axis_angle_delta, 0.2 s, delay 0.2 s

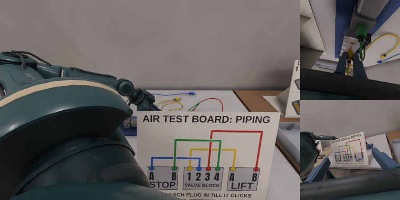R 352 -298 335, 20 98 -10, 96 -21 -16, 110. L 358 407 98, 59 -33 -74, 51 86 2, 17. Base. Head 55 40. Camera 78 70 543, 43 63 -64, 82 -57 0

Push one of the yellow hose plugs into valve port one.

right position: 0.0 0.0 0.0
left position: 0.1 0.3 -1.5; rotation: 0.71 -0.33 0.62 0.2; gripper: 0.0
base: 0.0 0.0 0.0
head: -0.1 0.0
